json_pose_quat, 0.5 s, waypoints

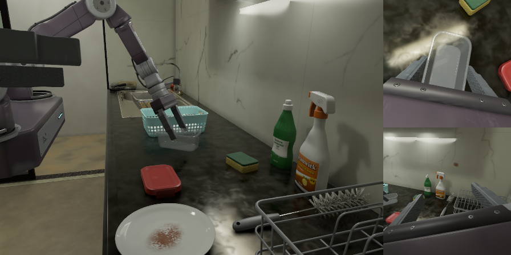R 248 -400 354, 96 27 -7, 28 -92 29, 110. L 533 194 72, 39 -29 -87, -61 -79 -1, 90. Camera 302 -736 377, 28 92 -29, 96 -28 2
{"right": {"position": [0.248, -0.400, 0.354], "rotation": [0.004, 0.702, 0.206, 0.682], "gripper": 0.110}, "left": {"position": [0.533, 0.194, 0.072], "rotation": [0.077, 0.916, -0.312, 0.238], "gripper": 0.090}}

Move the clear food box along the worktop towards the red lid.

{"right": {"position": [0.247, -0.400, 0.354]}, "left": {"position": [0.479, 0.141, 0.066], "rotation": [0.121, 0.851, -0.461, 0.220], "gripper": 0.085}}
